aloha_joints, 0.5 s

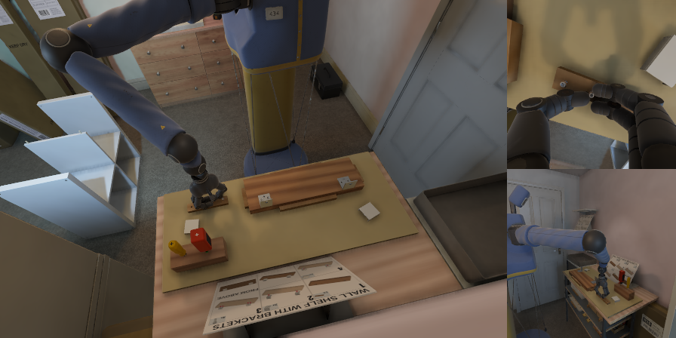R joints 96 63 -123 110 -62 -7 -152, 629 -464 31, 1 0 -100, 29 -96 0, 1, tips 0 -14 158, 15 10 160, -15 10 159. Torso joints 826. Camera 1126 -333 914, -57 7 -82, 23 97 -7
[1.676, 1.108, -2.150, 1.926, -1.087, -0.131, -2.657, 0.01, 0.000, -0.014, 0.158, 0.015, 0.010, 0.160, -0.015, 0.010, 0.159, 0.826]

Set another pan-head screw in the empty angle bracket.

[1.728, 1.094, -2.150, 1.972, -1.129, -0.110, -2.590, 0.00, 0.000, -0.013, 0.157, 0.015, 0.009, 0.159, -0.015, 0.011, 0.160, 0.824]
